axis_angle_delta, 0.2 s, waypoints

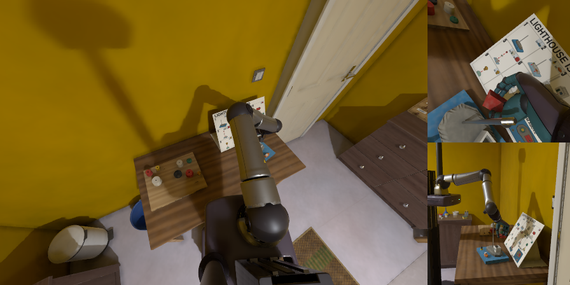R 582 -114 929, 0 -1 -100, 59 81 -1, 38, tips 15 20 124, 24 72 125, 6 72 125, -10 43 56, -22 42 51. Base. Camera 15 150 1751, 56 -3 -83, -5 -100 0

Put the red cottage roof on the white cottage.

position: -0.4 -5.5 -1.3; rotation: 0.00 -0.04 -1.00 12.5; gripper: 2.3; thumb: 0.1 1.2 -0.2; index: -0.1 -0.5 -0.1; middle: 0.0 -0.6 -0.2; ring: 0.0 -0.1 0.0; little: 0.0 0.0 0.0
